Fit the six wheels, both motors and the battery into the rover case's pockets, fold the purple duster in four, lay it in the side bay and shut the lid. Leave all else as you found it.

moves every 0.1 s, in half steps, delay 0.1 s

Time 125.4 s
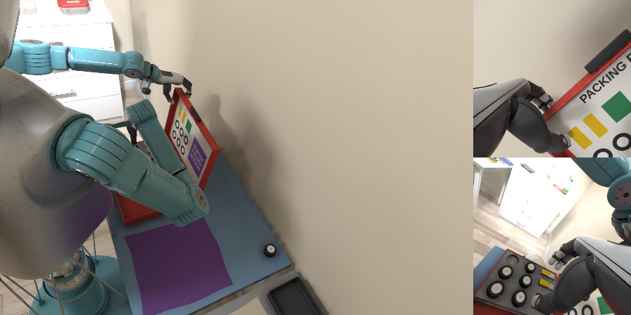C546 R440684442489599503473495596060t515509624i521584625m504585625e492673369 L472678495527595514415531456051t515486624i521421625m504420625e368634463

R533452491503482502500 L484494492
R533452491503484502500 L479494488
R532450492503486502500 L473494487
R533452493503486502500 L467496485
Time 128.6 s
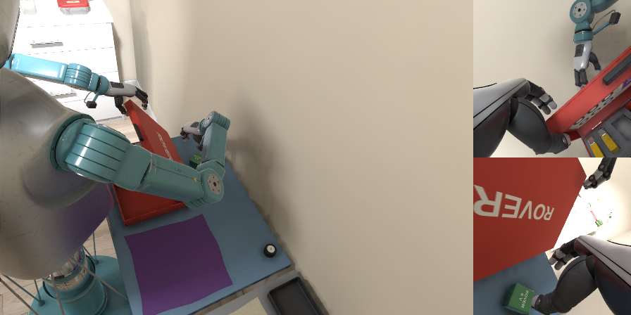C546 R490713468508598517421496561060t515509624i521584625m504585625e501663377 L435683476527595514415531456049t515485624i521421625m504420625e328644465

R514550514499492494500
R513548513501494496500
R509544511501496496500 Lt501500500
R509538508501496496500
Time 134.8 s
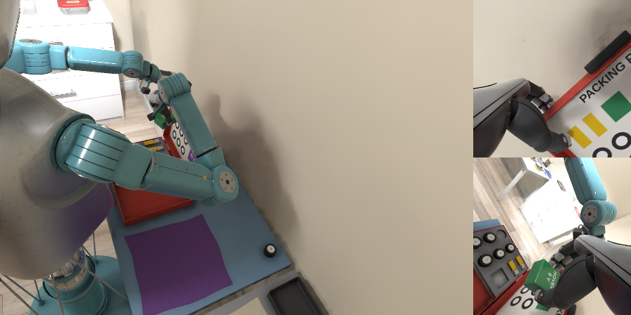C546 R464667448517597517437498577042t515518624i521575625m504577625e509656373 L472678495527595514415531456050t515486625i521421625m504420625e368634463

R488558511500506500500
R489558512500506500500
R491558513500506500500
R491558513500506500500
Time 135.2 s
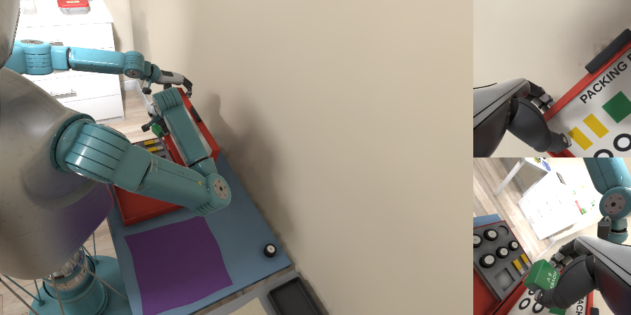C546 R462679450518597515441498581042t515518624i521575625m504577625e505662371 L473679496527595514415531457050t515486625i521421625m504420625e369634462

R490558515500506500500
R492558516499506502500
R493556517499506502500
R494558516498506499500
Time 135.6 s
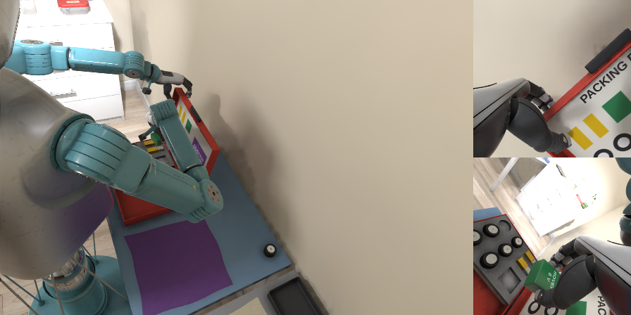C546 R460692454518597514445498583042t515518624i521575625m504577625e500667369 L473679496527595514415531456050t515486625i521421625m504420625e368634462

R494558516498506499500
R493558517499506502500
R493556517499506502500
R494556516500506500500
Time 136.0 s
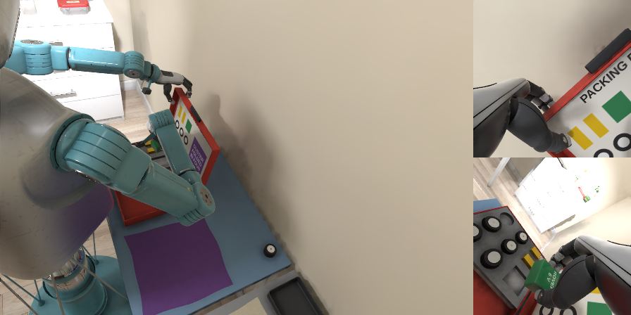C546 R458705457518598512449499586042t515518624i521575625m504577625e495671369 L473679496527595514415531456050t515486625i521421625m504420625e368634462

R493556517500506500500
R496554517
R497550515500504500500
R498546511
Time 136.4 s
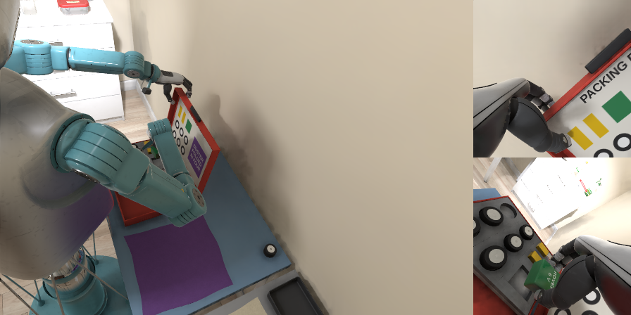C546 R457717461519598510452500588042t515518624i521575625m504577625e490674370 L473679496527595514415531456050t515486625i521421625m504420625e368634462

R497540508499502502500
R499532504
R499524502
Rt499511498i501493499
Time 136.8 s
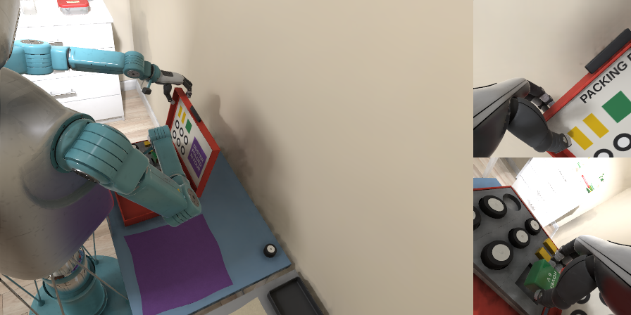C546 R457726463518598509454500589042t515518624i521575625m504577625e487676371 L473679496527595514415531456050t515486625i521421625m504420625e368634462

hold
R500500500501500498500
hold
hold
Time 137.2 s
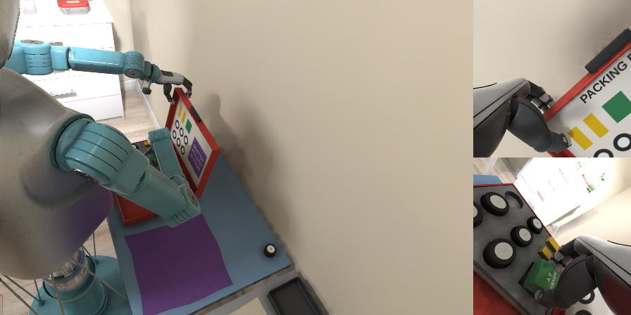C546 R457728463518598509454500589042t515518624i522574625m504577625e487676371 L473679496527595514415531456050t515486625i521421625m504420625e368634462

R498500499505508496500
R497500498508514491500
R495502497509516489500
R497502498508516488500
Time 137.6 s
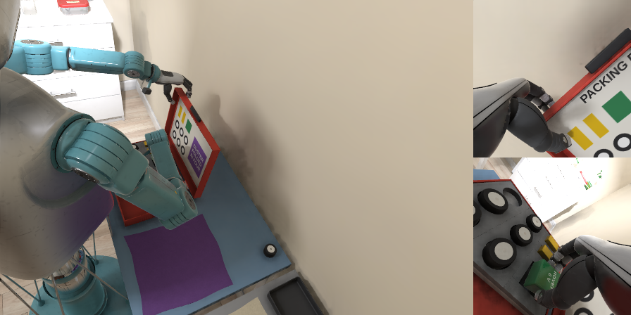C546 R457728463522597511458499591042t514518624i522574625m504577625e484678369 L473679496527595514415531456050t515486625i521421625m504420625e368634462

R497502498508514488500
R497502501506512492500
R497508501503506495500
R498512499t501511498i499494499
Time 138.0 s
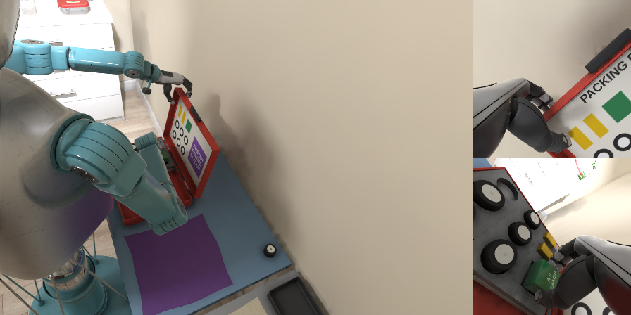C546 R456729462530594514468497595042t514518624i522574625m504577625e479681367 L473679496527595514415531456050t515486625i521421625m504420625e368634462

R495510497499500502500
R493504496497500505500
R498502499495500511500
R502504501492500516500t502512498i500493499
